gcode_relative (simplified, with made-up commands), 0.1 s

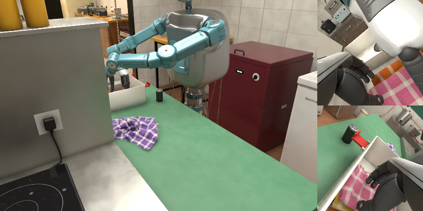R 481 -73 69, 0 0 -100, 7 100 0, 41, tips 15 19 124, 21 74 125, 4 75 125. L 583 -72 70, 0 0 -100, -24 97 0, 41, tips 15 -19 124, 21 -75 125, 4 -74 125. Base. Camera 998 1225 601, -45 -78 -44, -86 51 -3

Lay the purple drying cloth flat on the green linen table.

T1 G91 G1 X-0.5 Y-0.9 Z16.7 A0.0 B-0.1 C-0.8 S41.0
T2 G91 G1 X-1.1 Y1.0 Z16.3 A0.0 B0.0 C0.5 S40.5
